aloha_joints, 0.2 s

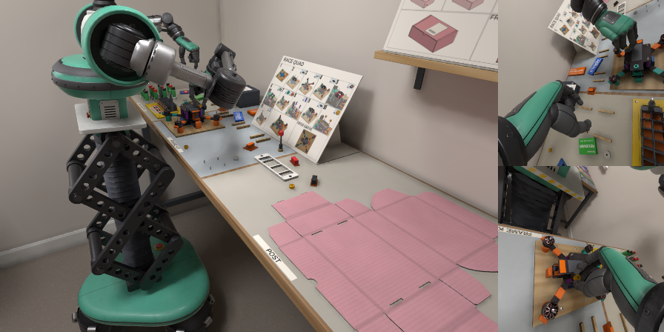R joints 66 12 -71 91 98 -89 -73, 326 92 94, 0 3 -100, -84 54 2, 6, tips 15 34 125, 23 57 126, 6 53 126, -11 43 56, -22 42 51. L joints 101 101 -94 118 112 -62 -39, 382 354 185, 0 0 -100, -63 77 0, 21, tips 15 -22 125, 15 -72 125, 6 -43 74, -10 -40 66, -22 -39 60. Torso joints 297. Base. Camera -97 -1147 494, 41 78 -47, 89 -46 -1
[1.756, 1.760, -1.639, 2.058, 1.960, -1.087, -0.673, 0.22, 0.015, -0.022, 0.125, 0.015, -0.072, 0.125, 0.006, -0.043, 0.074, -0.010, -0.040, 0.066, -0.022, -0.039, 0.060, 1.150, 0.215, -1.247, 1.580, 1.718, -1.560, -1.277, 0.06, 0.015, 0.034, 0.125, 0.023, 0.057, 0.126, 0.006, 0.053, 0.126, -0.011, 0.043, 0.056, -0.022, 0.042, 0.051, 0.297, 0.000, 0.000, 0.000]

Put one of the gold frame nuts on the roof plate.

[1.756, 1.759, -1.639, 2.058, 1.960, -1.087, -0.672, 0.22, 0.015, -0.021, 0.125, 0.015, -0.072, 0.125, 0.006, -0.044, 0.074, -0.010, -0.040, 0.066, -0.021, -0.039, 0.060, 1.112, 0.305, -1.233, 1.716, 1.609, -1.404, -0.952, 0.00, 0.016, 0.047, 0.121, 0.022, 0.049, 0.123, 0.006, 0.049, 0.123, -0.011, 0.043, 0.056, -0.022, 0.042, 0.051, 0.297, 0.000, 0.000, 0.000]
